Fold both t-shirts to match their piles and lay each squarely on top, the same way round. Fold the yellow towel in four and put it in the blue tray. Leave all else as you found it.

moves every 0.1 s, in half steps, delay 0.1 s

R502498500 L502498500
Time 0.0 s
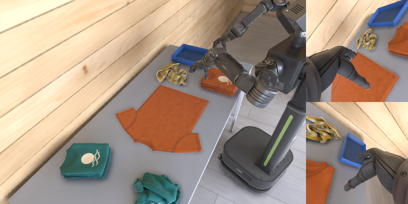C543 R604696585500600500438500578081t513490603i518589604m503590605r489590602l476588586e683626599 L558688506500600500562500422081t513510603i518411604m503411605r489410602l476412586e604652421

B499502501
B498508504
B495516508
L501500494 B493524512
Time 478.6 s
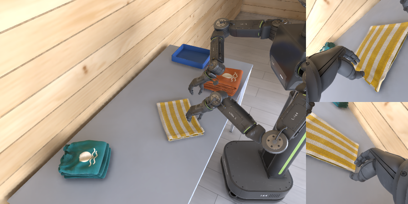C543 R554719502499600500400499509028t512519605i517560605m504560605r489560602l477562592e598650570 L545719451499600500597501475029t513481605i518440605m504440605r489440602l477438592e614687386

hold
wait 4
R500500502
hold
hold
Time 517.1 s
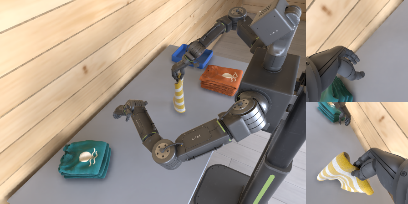C543 R526688499503600499400503504003t511526604i519541605m502542607r489540603l476540592e607624542 L450714451489599509576514436032t513483604i518438605m504438605r489438602l477436592e506673364

R512466544501528502500
R508468549501528502500
R505470553501526502500
R503472554501526502500
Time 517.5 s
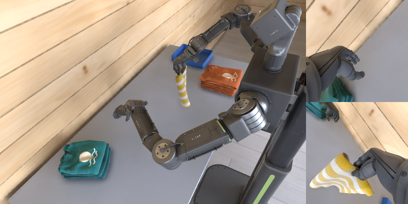C543 R528682506501600499402502519003t510526604i519541605m502542607r489540603l476540592e612622542 L450713451489599509576514436032t513483604i518438605m504438605r489438602l477436592e506673364

R502474552501524502500
R501478553501524502500
R500482551501522502500r501498499
R500484551503522501500e506492499
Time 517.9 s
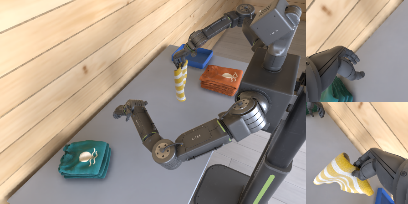C543 R528678514500600499405501532003t509526604i519541605m502542607r489540603l476540592e616621543 L450713451489599509576514436032t513483604i518438605m504438605r489438602l477436592e506673364

R497488546503518501500
R498490532501514502500
R500494516500508500500
hold
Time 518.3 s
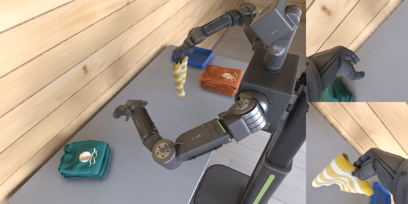C543 R527676522500600500409500542003t509526604i519541605m502542607r489540603l476540592e617620543 L450713451489599509576514436032t513483604i518438605m504438605r489438602l477436592e506673364

hold
hold
Ri496481490
hold
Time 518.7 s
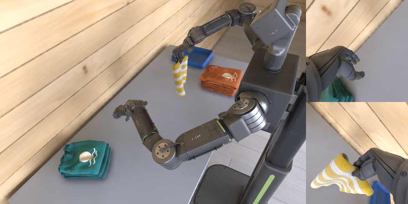C543 R527676523500600500410500543003t509526604i519541605m502542607r489540603l476540592e618620543 L450714451489599509576514436032t513483604i518438605m504438605r489438602l477436592e506673364

hold
R501500497t508535484
hold
hold
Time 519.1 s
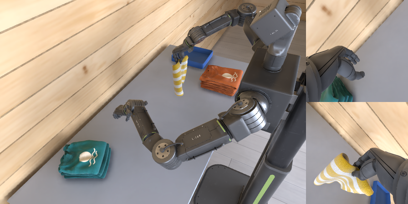C543 R527676523500600500410500543003t509526604i519541605m502542607r489540603l476540592e618620543 L450714451489599509576514436032t513483604i518438605m504438605r489438602l477436592e506673364

hold
hold
hold
hold
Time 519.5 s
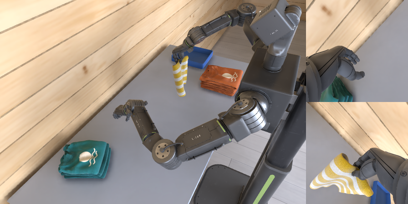C543 R527676523500600500410500543003t509526604i519541605m502542607r489540603l476540592e617620543 L450714451489599509576514436032t513483604i518438605m504438605r489438602l477436592e506673364

hold
hold
hold
B500497500
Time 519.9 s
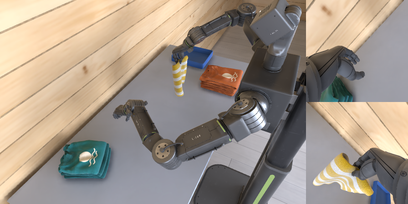C543 R527676523500600500410500543003t509526604i519541605m502542607r489540603l476540592e617620543 L450714451489599509576514436032t513483604i518438605m504438605r489438602l477436592e506673364

B501490500
R503498501 B502481500
B502472499
B503463499
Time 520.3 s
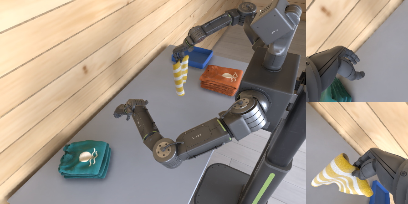C543 R528676525500600500410500543003t509526604i519541605m502542607r489540603l476540592e619620546 L451714454490599509576514436032t513483604i518438605m504438605r489438602l477436592e507673368

B504456498
B504450498
B504444498
B505439499
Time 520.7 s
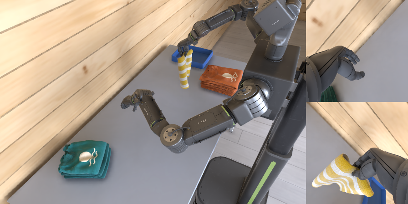C543 R537676543500600500410500544003t509526604i519541605m502542607r489540603l476540592e628620562 L460714472489599509575514436032t513483604i518438605m504438605r489438602l477436592e515673385

B506436498
B505433498
B505431498
B506431498
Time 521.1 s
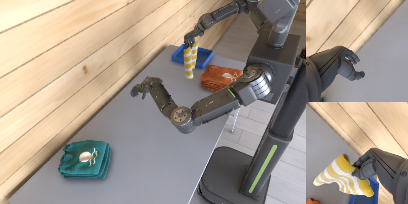C543 R549676567500600500410500544003t509526604i519541605m502542607r489540603l476540592e640620587 L472714497489599509575514436032t513483604i518438605m504438605r489438602l477436592e526673410

B506432498
B505435498
B505438498
B505442498
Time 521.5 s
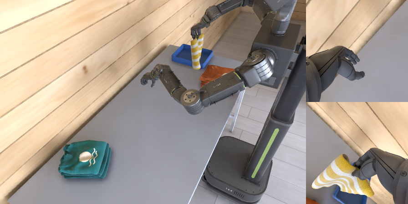C543 R563676594500600500411500545003t509526604i519541605m502542607r489540603l476540592e653620613 L485714524489599509575514435032t513483604i518438605m504438605r489438602l477436592e539673436

B504447498
B503454499
B503461499
B503469499
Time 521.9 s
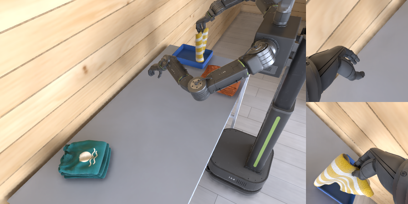C543 R574676615500600499411500545003t509526604i519541605m502542607r489540603l476540592e664620633 L495713546489599509574514435032t513483604i518438605m504438605r489438602l477436592e549673457

B502477499
B501486500
hold
hold
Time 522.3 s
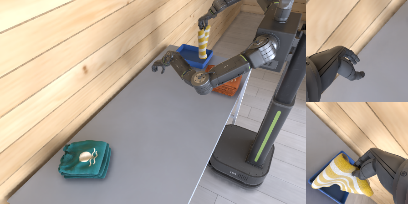C543 R578676625500600499411500545003t509526604i519541605m502542607r489540603l476540592e669620642 L500714555489599509574514435032t513483604i518438605m504438605r489438602l477436592e553673466

hold
hold
hold
hold
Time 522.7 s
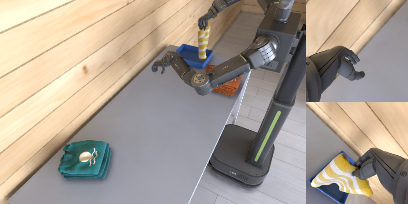C543 R578676624500600500411500545003t509526604i519541605m502542607r489540603l476540592e669620642 L500714554490599509574514435032t513483604i518438605m504438605r489438602l477436592e554673467

hold
hold
hold
hold
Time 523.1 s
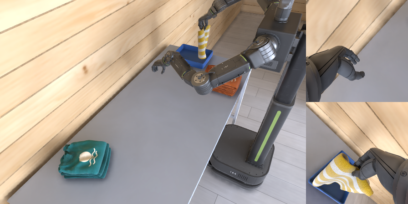C543 R578676624500600500411500545003t509526604i519541605m502542607r489540603l476540592e669620642 L500713555489599509574514435032t513483604i518438605m504438605r489438602l477436592e554673467

hold
R501504506500504500500
R503510512500508500500
R502518518500512500500
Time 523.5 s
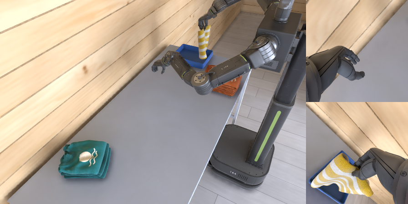C543 R578676624500600500411500546003t509526604i519541605m502542607r489540603l476540592e669620642 L500714555489599509574514435032t513483604i518438605m504438605r489438602l477436592e554673467

R502522522500514500500
R502526522501516502500
R501530521501518502500
R501534516501518502500
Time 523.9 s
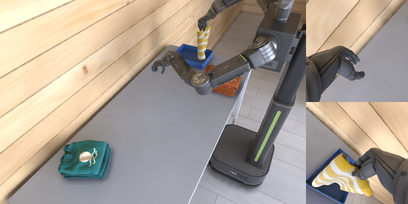C543 R578680628500600500414500552003t509526604i519541605m502542607r489540603l476540592e669622643 L500714555489599509574514435032t513483604i518438605m504438605r489438602l477436592e554673467

R500538512500518500500
R501544509500514500500
R500548507500510500500
R500554504
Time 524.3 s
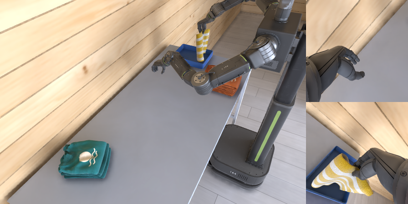C543 R578686630500600500420500560003t508526604i519541605m502542607r489540603l476540592e667625643 L500713555489599509574514435032t513483604i518438605m504438605r489438602l477436592e554673467

R499558503500504500500e478518499
R498556504
R493552507499498498500
R482544513498496497500
